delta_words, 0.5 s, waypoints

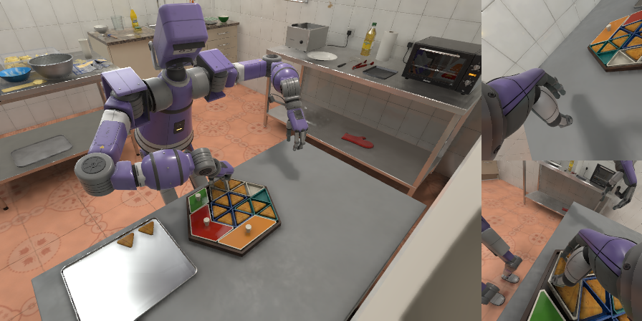R -74 682 735, -16 97 17, 73 0 68, 28, tips 15 17 125, 15 75 126, 6 44 66, -10 41 60. L 226 594 877, 0 100 0, -36 0 93, 50, tips 15 -15 125, 24 -79 126, 7 -79 125, -10 -40 66. Base. Camera 1602, 1 62 79, 100 -2 0

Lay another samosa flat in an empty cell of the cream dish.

R right 0 open 12t500491500i500509500m500500503r500499502 L right 0 close 1t500500500i500500500m500500500r500500500 B500500500
